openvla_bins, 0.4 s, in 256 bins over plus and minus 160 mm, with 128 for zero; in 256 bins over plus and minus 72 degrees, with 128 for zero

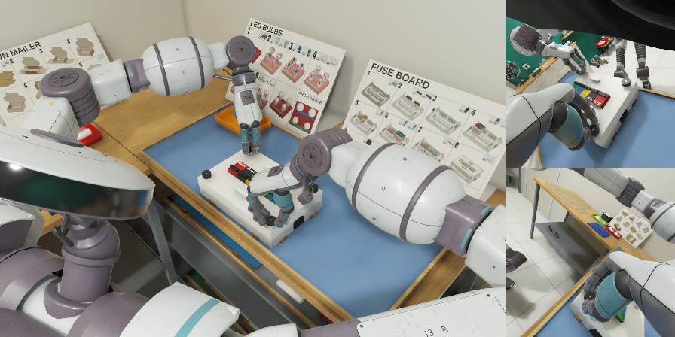R 42 115 983, 6 75 66, -88 -27 39, 18, tips 23 38 153, 34 74 155, 9 79 154. L -13 -70 1198, 7 75 66, -28 -62 73, 0, tips 9 -54 147, 35 -73 155, 9 -71 154. Camera 824, -6 -76 -65

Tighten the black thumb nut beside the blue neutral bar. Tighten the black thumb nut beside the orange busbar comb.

129 128 129 124 74 81 52 127 124 129 128 133 128 128 129 128 129 128 128 128 128 128 83 135 151 132 127 116 128 128 115 128
